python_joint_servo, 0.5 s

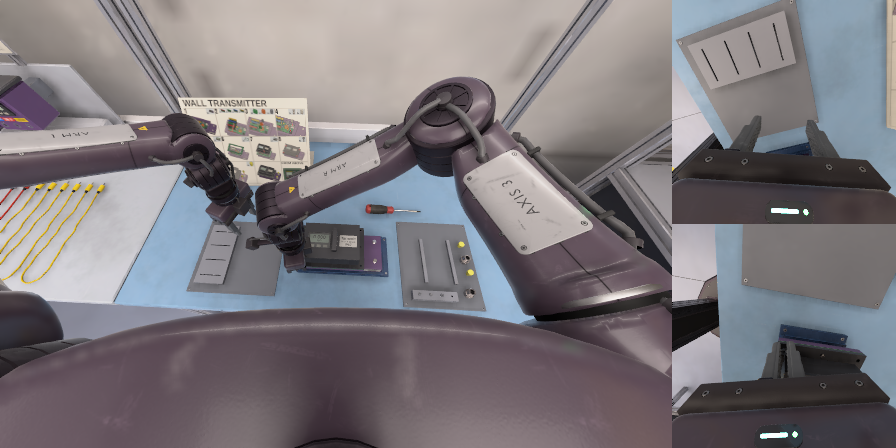R joints 94 -13 -120 89 -59 4 -90, 348 110 76, 0 0 -100, 98 20 0, 8. L joints 102 54 -121 107 -67 1 27, 447 265 134, 0 -1 -100, 91 -41 0, 64. Torso joints 864. Base. Head 0 60. Camera 123 3 691, 49 0 -87, 0 -100 0
right.servo_j([1.632, -0.229, -2.098, 1.548, -1.026, 0.064, -1.565])
right.gripper.move(0.008)
left.servo_j([1.786, 0.935, -2.117, 1.866, -1.173, 0.015, 0.478])
left.gripper.move(0.064)
torso.move(0.864)
base.move(0.000, 0.000, 0.000)
head.move(0.001, 1.051)

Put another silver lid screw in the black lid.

right.servo_j([1.632, -0.225, -2.097, 1.550, -1.024, 0.063, -1.566])
right.gripper.move(0.023)
